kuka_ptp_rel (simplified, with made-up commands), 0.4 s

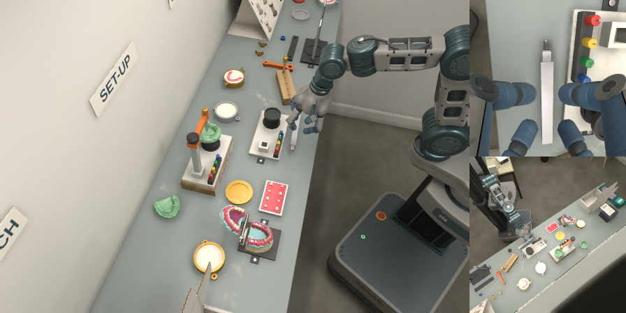R joints 85 -25 9 105 0 56 43, 279 -507 92, 9 -14 -99, -22 -97 12, 39, tips 0 -29 157, 28 0 157, 0 29 157, -29 0 157. Torso joints 518. Base. Camera 945 -125 947, -40 -42 -82, -72 70 0

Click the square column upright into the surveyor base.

PTP_REL {A1 0.81, A2 -1.96, A3 -0.68, A4 12.80, A5 0.25, A6 -20.28, A7 0.88}
GRIP(40.4)
